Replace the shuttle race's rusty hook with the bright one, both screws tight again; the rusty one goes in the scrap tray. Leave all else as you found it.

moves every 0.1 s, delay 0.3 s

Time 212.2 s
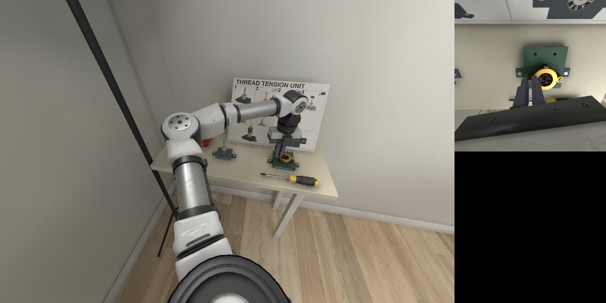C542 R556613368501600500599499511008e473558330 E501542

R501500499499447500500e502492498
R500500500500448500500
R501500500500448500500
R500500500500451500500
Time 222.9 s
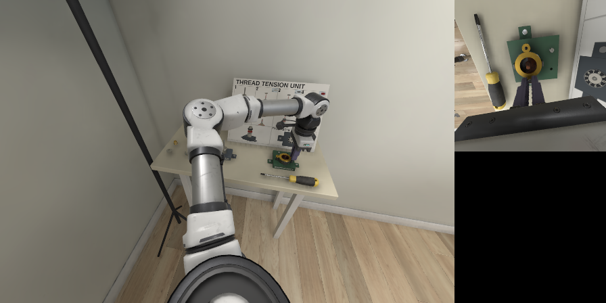C542 R571611362500600500502500600008e487547328 E501542

R500500500500500500510
R500500500500500500508
hold
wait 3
R500500500500512500500
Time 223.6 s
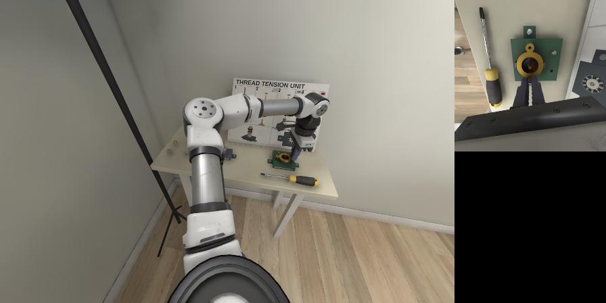C542 R571611362500600500498500600009e487547328 E501542

R500500500500534500500
R499500500500550500500
R500500500500555500500
R500500500500556500500e499514504
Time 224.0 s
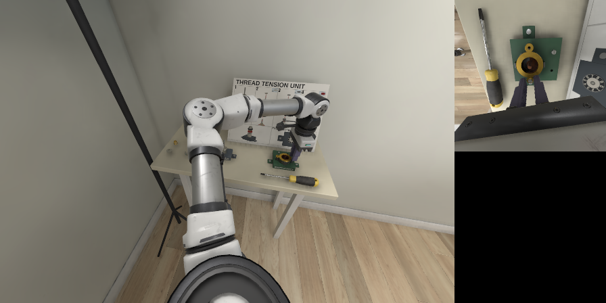C542 R572611362500600500505500600016e487547328 E501542

R500500500500556500500
R500500500500556500500
R500500500500556500500
R500500500500556500500
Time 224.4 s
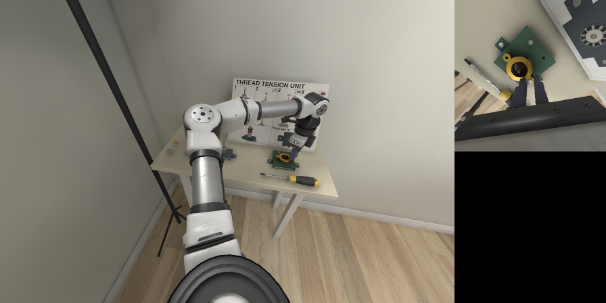C542 R572611362500600500573500568016e487552329 E501542

R500500500500556500500
R500500500500556500500
R500500500500556500500
R500501500500557500500
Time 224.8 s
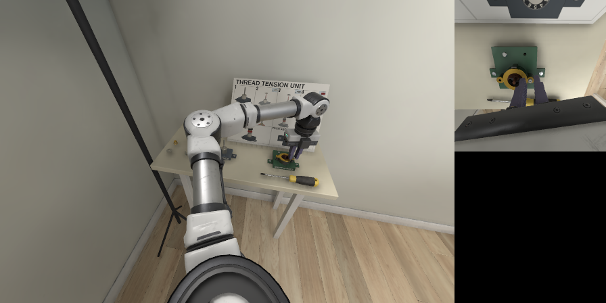C542 R571613365500600500600500492016e486559334 E501542

R500501499500557500500
R500500499500556500500
R500500500500556500500
R500500500500556500500
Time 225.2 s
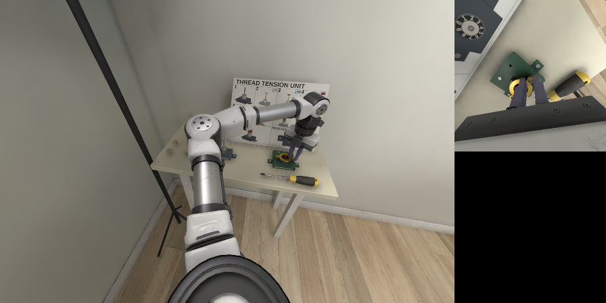C542 R571613365500600500561500421016e486562334 E501542

R500500500500556500500e501510502
R500500500500556500500
R501500500499556500500
R500500500500556500500
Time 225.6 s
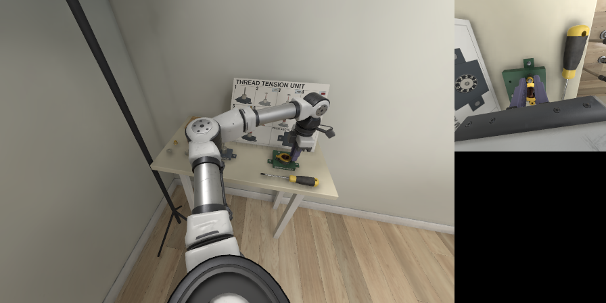C542 R571613365500600500483500402016e486564335 E501542

R500500500500556500500
R500500500500556500500
R500500500500556500500
R500500500500556500500
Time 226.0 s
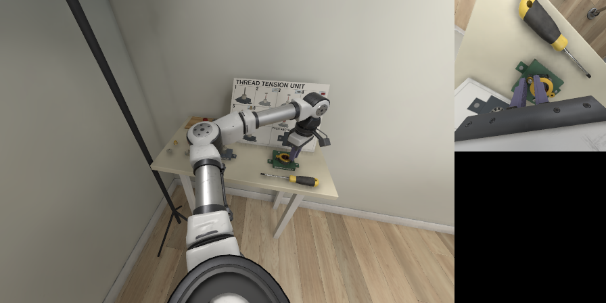C542 R571611362500600500416500446016e487565332 E501542

R500500500500556500500
R500500500500556500500
R500500500500556500500
R500500500500544500500
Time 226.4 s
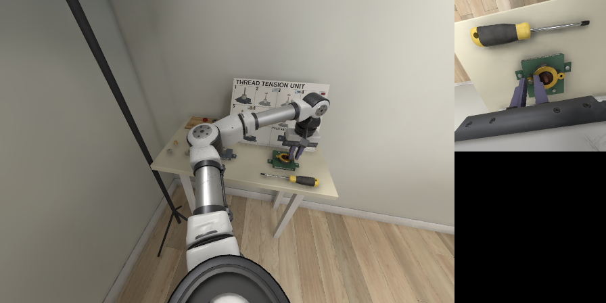C542 R571611362500600500403500525016e487567332 E501542

R500500500500522500500
hold
hold
R500500500500500500484
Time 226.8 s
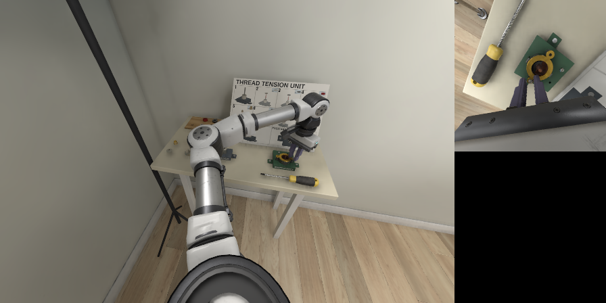C542 R571611362500600500447500585016e487568332 E501542

hold
hold
hold
hold
hold
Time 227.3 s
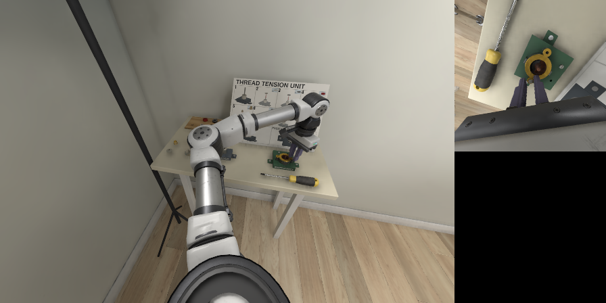C542 R571611362500600500452500588015e487568332 E501542

R500500500500487500500e502503501
R500500500500465500500
R500500500500450500500
R500500500500445500500
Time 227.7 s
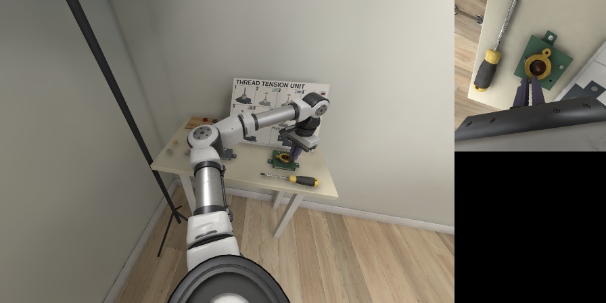C542 R571611362500600500450500587008e487568332 E501542

R500500500500444500500
R500500500500444500500
R500500500500444500500
R500500500500444500500
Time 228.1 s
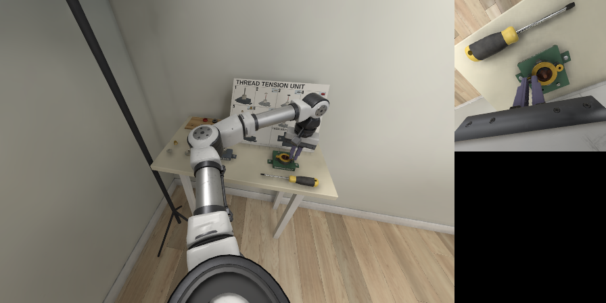C542 R571611362500600500405500532008e487568332 E501542

R500500500500444500500
R500500500500444500500
R500500500500444500500
R500500500500444500500
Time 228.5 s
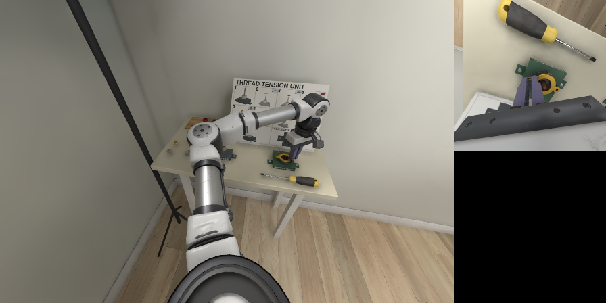C542 R571611362500600500412500452008e487566332 E501542

R500500500500444500500e499497499
R499500500500444500500
R499500500500444500500
R499500499500443500500
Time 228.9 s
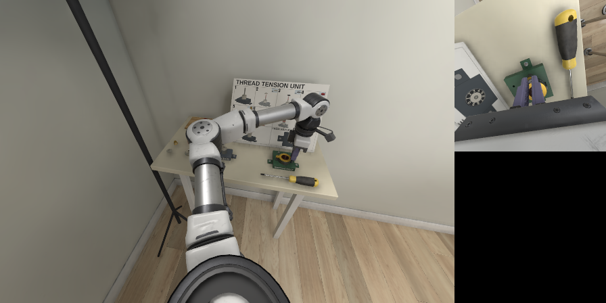C542 R572611362500600500476500403008e486563332 E501542

R500500499500443500500
R500500499500444501500
R500500499499444501500
R500500499499444500500
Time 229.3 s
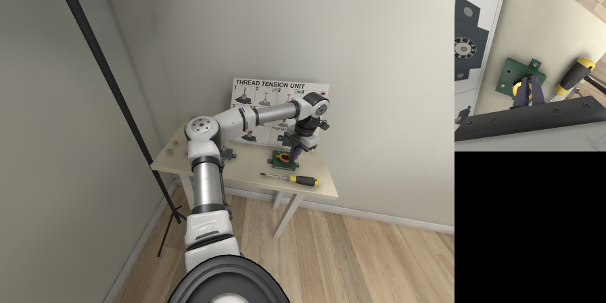C542 R571611362501600500556500417008e486561331 E501542

R500500499500444500500
R500500499500444500500e499493498
R500500499500444500500
R500500499500444500500
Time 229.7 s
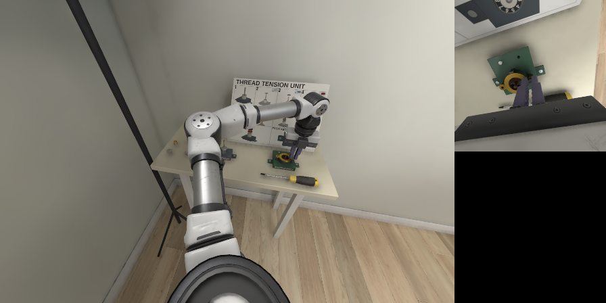C542 R571611362500600500599500485008e486557330 E501542

R500500499500444500500
R500500499500444500500
R500500499499445500500
R500500499499444500500
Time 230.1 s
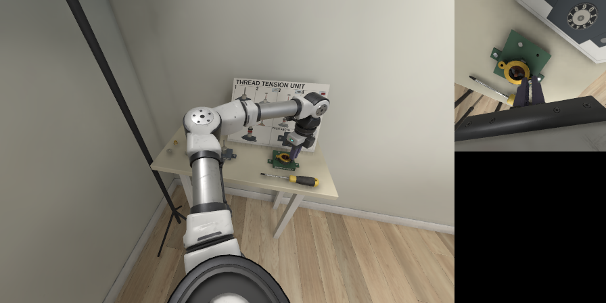C542 R571611362500600500578500562008e486553329 E501542

R501500499500456500500
R501500499500478500500e501499500
hold
hold
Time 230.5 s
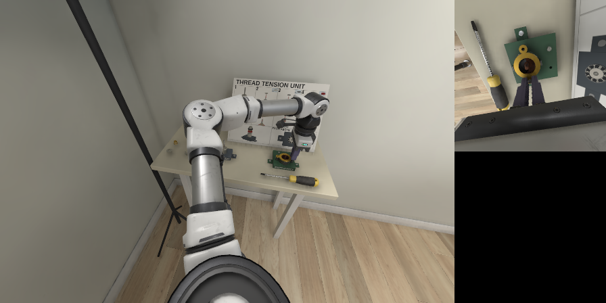C542 R571611362500600500509500600008e487548328 E501542

R500500500500501500510
R501500500500501500508
hold
hold
R500500500499504500500
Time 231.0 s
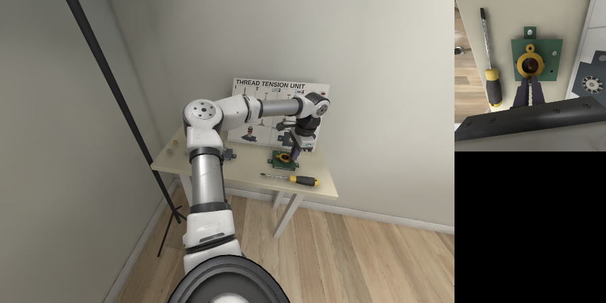C542 R571611362500600500498500600008e487548328 E501542

R500500500500523500500
R500500500500544500500
R499500500500554500500
R499500500500556500500
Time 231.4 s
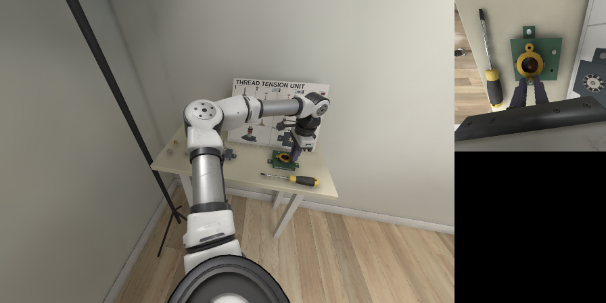C542 R571611362500600500504500600016e487548328 E501542

R500500500500556500500
R500500500500556500500
R500500500500556500500
R500500500500556500500
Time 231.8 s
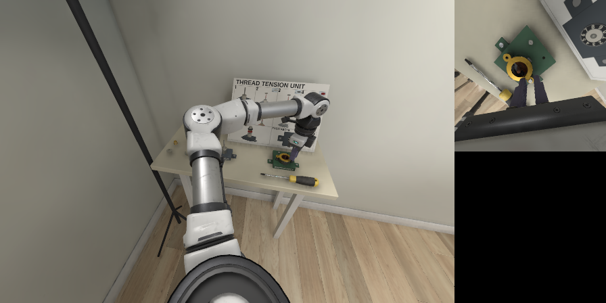C542 R571611362500600500574500568016e487552329 E501542

R500500500500556500500
R500500500500556500500
R500500500500556500500
R500500500500556500500e499511502
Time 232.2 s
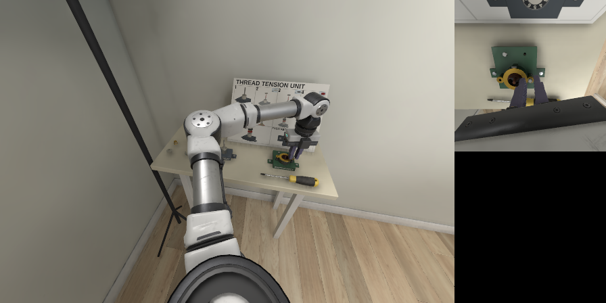C542 R571611362500600500600500492016e486556330 E501542

R500500500500556500500
R500501500500556500500
R500500500500556500500
R500500500500556500500
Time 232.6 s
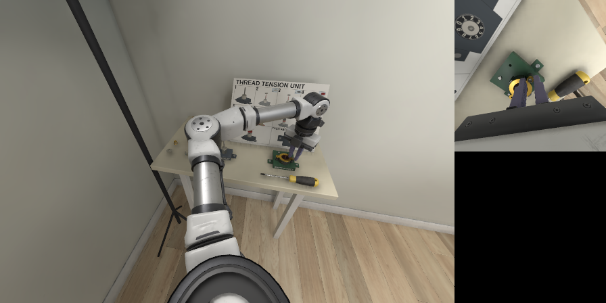C542 R571611362500600500561500421016e486560331 E501542

R500500500500556500500
R500500500500556500500
R500500500500556500500
R500500500500556500500
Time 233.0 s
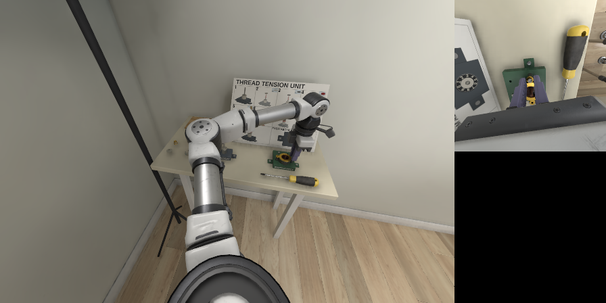C542 R571611362500600500483500401016e486562332 E501542

R500500500500556500500
R500500500500556500500e501507501
R500500500500556501500
R501500500500556501500
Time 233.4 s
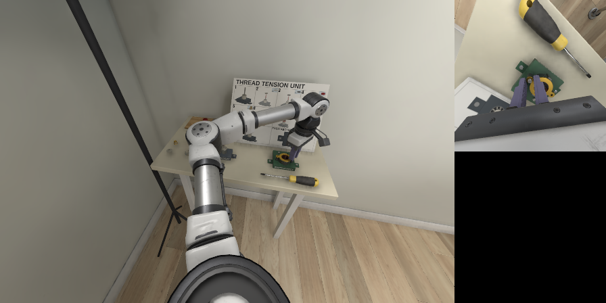C542 R571611362500600500416501445016e486565332 E501542

R501500500500556500500
R500500500500556500500
R499500500500556500500
R500500499500553500500
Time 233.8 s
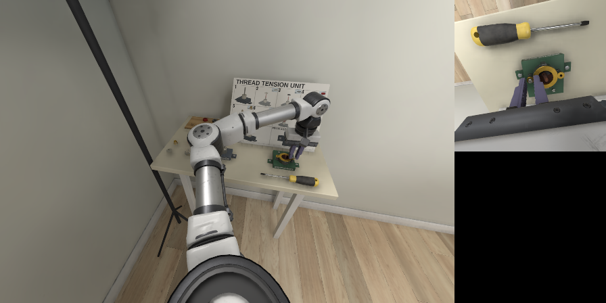C542 R571613365500600500403500525016e486569336 E501542

R500501500500533500500
R500500500500512500500
R500500500
R500500500500500500484
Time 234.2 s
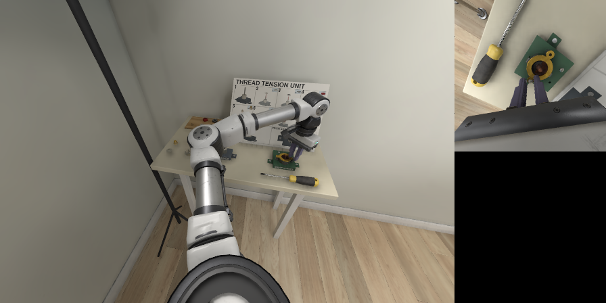C542 R571613365500600500448500586016e486570336 E501542

hold
hold
hold
hold
hold
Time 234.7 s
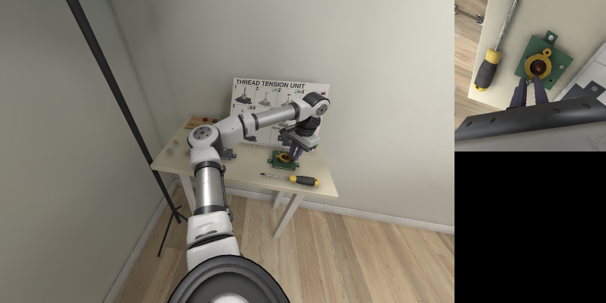C542 R571613365500600500452500588016e486570336 E501542

R500500499500496500500
R500500499500477500500e502502501
R500500500500457500500
R500500500500446500500
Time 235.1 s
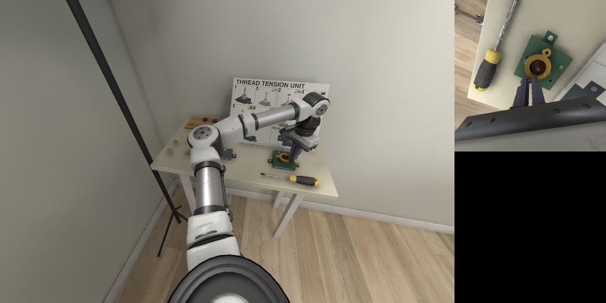C542 R571613365500600500451500587008e486570336 E501542

R500500500500444500500
R500500500500444500500
R500500500500444500500
R500500500500444500500
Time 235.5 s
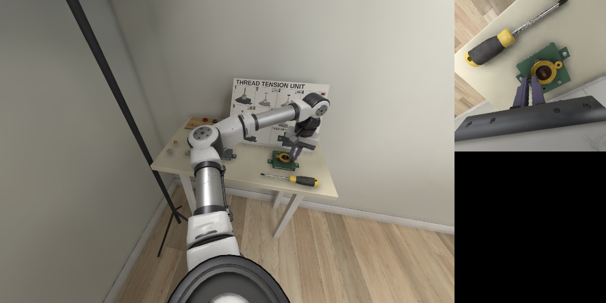C542 R571611362500600500409500542008e487568332 E501542

R500500500500444500500
R500500500500444500500
R500500500500444500500
R500500500500444500500
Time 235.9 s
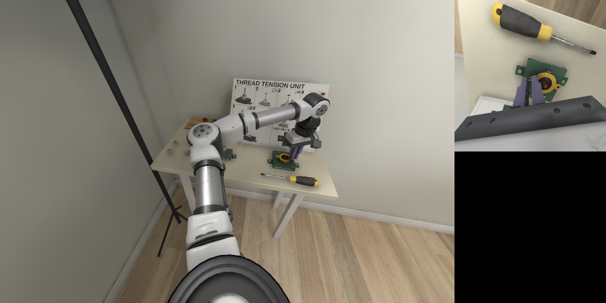C542 R571611362500600500408500461008e487566332 E501542

R500500500500444500500e499497499
R500500500500444500500
R500500499500444500500
R500500499500444500500
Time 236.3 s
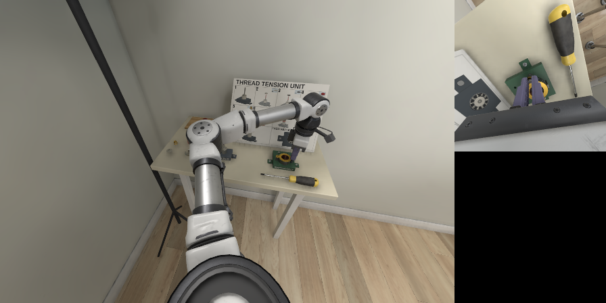C542 R571611362500600500466500406008e487564332 E501542

R500500499500444500500
R499500499500444500500
R500499499500444500500
R500499499500444501500e501495499
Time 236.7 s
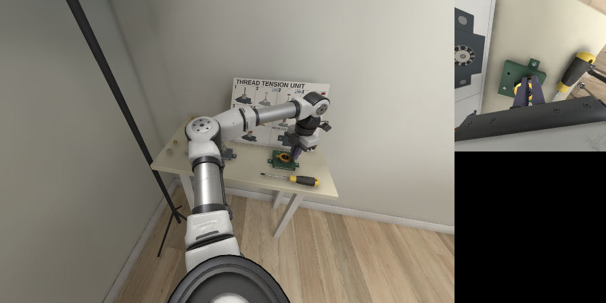C542 R571613365500600500546500411008e486563335 E501542

R500499499499444501500
R500499499499444500500
R500499499500444500500
R500499499500444500500
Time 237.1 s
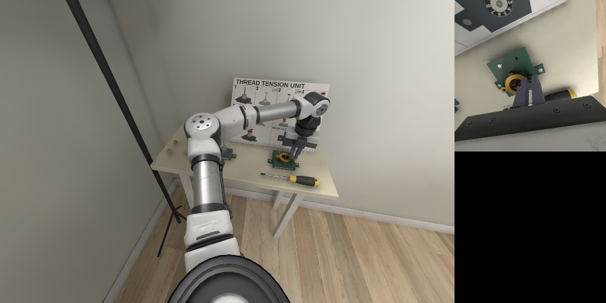C542 R571613365500600500596500474008e486560334 E501542

R500499499500444500500
R500499499500444500500
R500499499500444500500
R500499499500444500500
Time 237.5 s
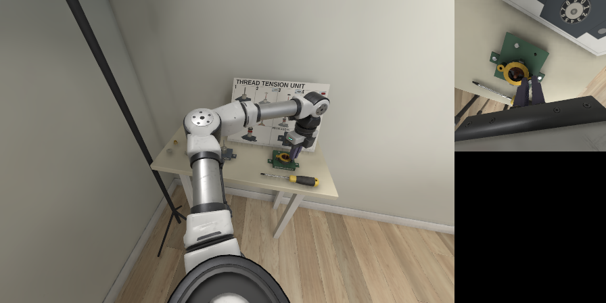C542 R571613365500600500585500553008e486557333 E501542

R500499499500448500500
R500499499500467500500
R500499499499487500500
hold
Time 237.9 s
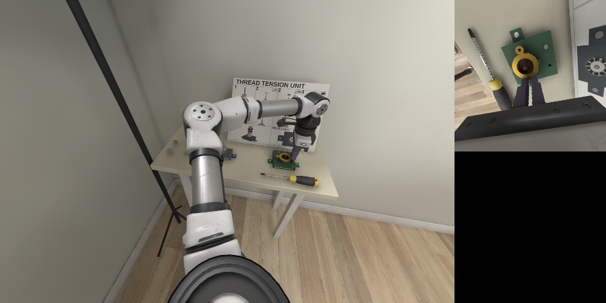C542 R571613365500600500519500598008e486552332 E501542

hold
R501499499500501500510
R501499499500501500508
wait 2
R500500500
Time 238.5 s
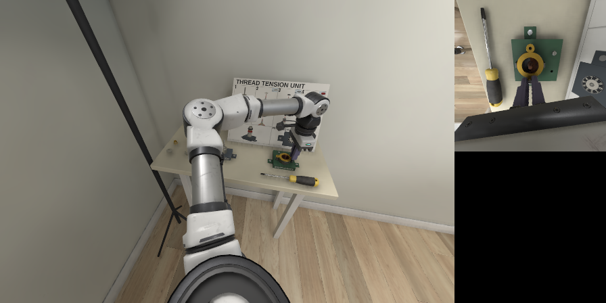C542 R571613365500600500498500600008e487550331 E501542

hold
R500500501500504500500
R500500500500523500500
R500500500500544500500
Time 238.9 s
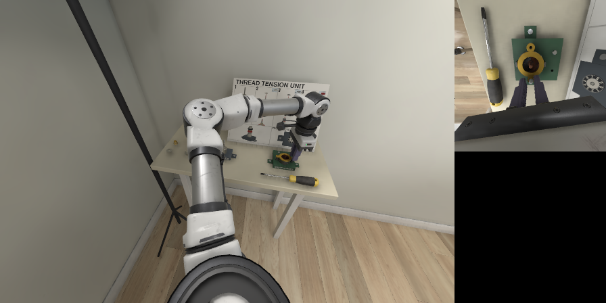C542 R571613365500600500499500600016e487550331 E501542

R500500500500554500500
R500500500500556500500e498514504
R500500500500556500500
R500500500500556500500
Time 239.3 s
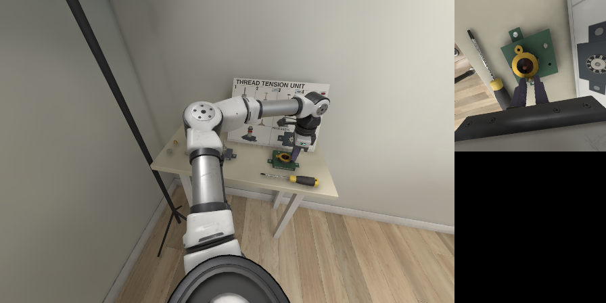C542 R571613365500600500541500591016e487552332 E501542

R500500500500556500500
R500500500500556500500
R500501500500556500500
R500500500500556500500
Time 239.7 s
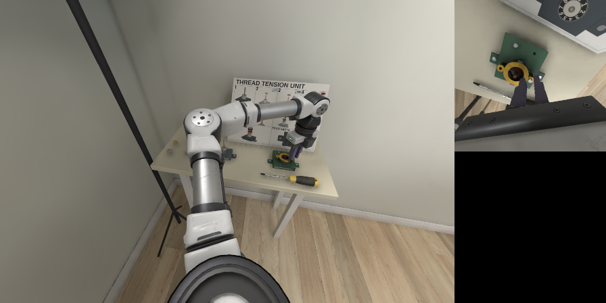C542 R571610362500600500595500532016e487555330 E501542

R500500500500556500500
R500500500500556500500
R500500500500556500500
R500500500500556500500
